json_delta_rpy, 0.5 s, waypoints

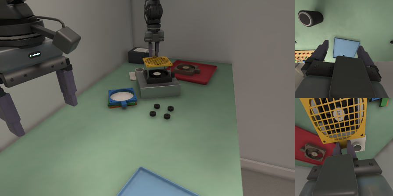R 437 -303 161, 0 0 -100, 74 67 0, 21. L 251 390 269, 0 0 -100, 0 -100 0, 94. Base. Camera -56 527 453, 47 -73 -50, -84 -54 -2

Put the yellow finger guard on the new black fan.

{"right": {"position": {"x": 0.5, "y": -0.7, "z": -11.0}, "grip": 0.00}, "left": {"position": {"x": -0.1, "y": 0.0, "z": 0.0}}, "base": {"forward": -0.2, "left": 0.2, "turn_left": 0.0}}
